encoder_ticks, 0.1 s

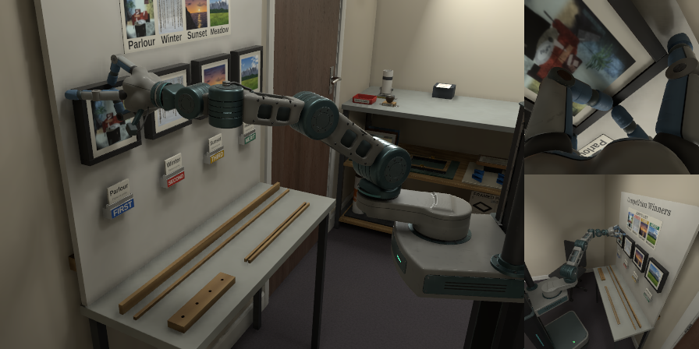R joints 14 -44 48 41 54 1 -2, 898 37 558, 91 -41 1, -1 1 100, 5, tips 0 -11 128, 106 0 151, 0 13 129, -106 0 151. Torso joints 589. Camera 447 1151 809, 6 -92 -38, -100 -7 1
2207,1548,2589,2510,2663,2054,2030,5,0,-11,128,106,0,151,0,13,129,-106,0,151,589

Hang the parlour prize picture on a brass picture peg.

2211,1542,2586,2514,2663,2052,2032,10,0,-15,128,105,0,151,0,16,129,-106,0,151,589
